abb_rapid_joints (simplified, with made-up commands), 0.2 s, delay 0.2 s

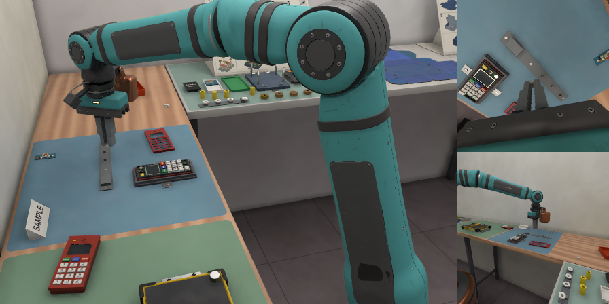R joints 24 13 92 0 76 69, 719 -295 891, 0 0 -100, 100 -6 0, 8. Camera 267 543 1372, 16 -86 -49, -98 -18 0
MoveAbsJ [24.2,12.8,91.6,0.1,75.6,69.4], v10, fine, tool0;
g_MoveTo 8.4;

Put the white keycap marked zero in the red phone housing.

MoveAbsJ [28.2,4.3,102.1,0.2,73.6,51.6], v300, fine, tool0;
g_MoveTo 7.4;
